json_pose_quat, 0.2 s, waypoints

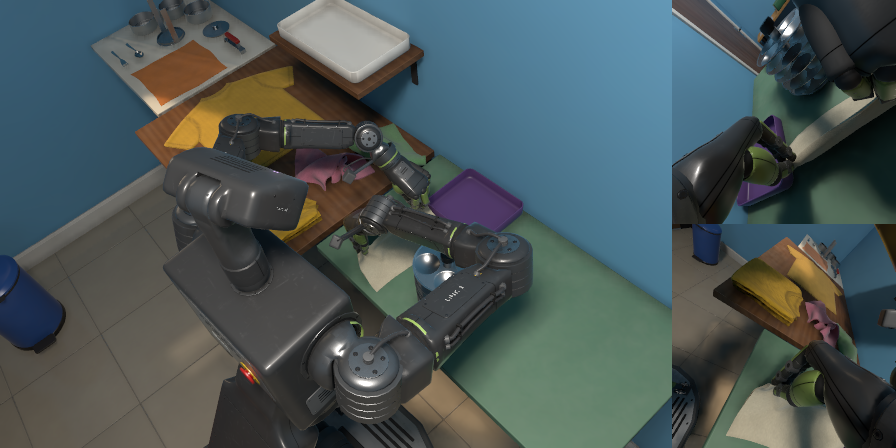R 337 157 72, -3 -6 -100, 20 98 -7, 0, tips 15 39 126, 24 47 125, 7 49 126, -10 43 56, -22 42 51. L 515 143 70, 16 -6 -98, -3 100 -6, 0, tips 15 -38 125, 25 -48 125, 6 -48 125, -10 -43 56, -22 -42 51. Base. Camera -121 -529 1182, 33 55 -77, 72 -67 -18
{"right": {"position": [0.337, 0.157, 0.072], "rotation": [0.009, -0.102, -0.994, 0.033], "gripper": 0.000, "thumb": [0.015, 0.039, 0.126], "index": [0.024, 0.047, 0.125], "middle": [0.007, 0.049, 0.126], "ring": [-0.010, 0.043, 0.056], "little": [-0.022, 0.042, 0.051]}, "left": {"position": [0.515, 0.143, 0.070], "rotation": [0.082, -0.018, 0.996, -0.030], "gripper": 0.000, "thumb": [0.015, -0.038, 0.125], "index": [0.025, -0.048, 0.125], "middle": [0.006, -0.048, 0.125], "ring": [-0.010, -0.043, 0.056], "little": [-0.022, -0.042, 0.051]}, "base": [0.000, 0.000, 0.000]}

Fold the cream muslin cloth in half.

{"right": {"position": [0.340, 0.177, 0.057], "rotation": [0.009, -0.103, -0.992, 0.075], "thumb": [0.020, 0.080, 0.104], "index": [0.017, 0.030, 0.116], "middle": [0.004, 0.031, 0.114]}, "left": {"position": [0.517, 0.162, 0.056], "rotation": [0.083, -0.022, 0.993, -0.080], "thumb": [0.020, -0.077, 0.103], "index": [0.017, -0.030, 0.116], "middle": [0.004, -0.031, 0.114], "ring": [-0.011, -0.043, 0.056], "little": [-0.022, -0.041, 0.051]}}
